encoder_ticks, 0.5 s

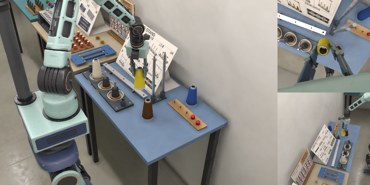R joints -50 31 -38 115 41 37 -59, 479 169 213, 13 12 -98, 68 -73 0, 44. Torso joints 437. Base. Camera -187 -1024 1151, 38 69 -62, 87 -49 0
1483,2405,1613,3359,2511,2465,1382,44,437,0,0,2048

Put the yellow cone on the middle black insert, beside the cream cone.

1276,2396,1579,3351,2469,2471,1595,34,437,0,0,2048
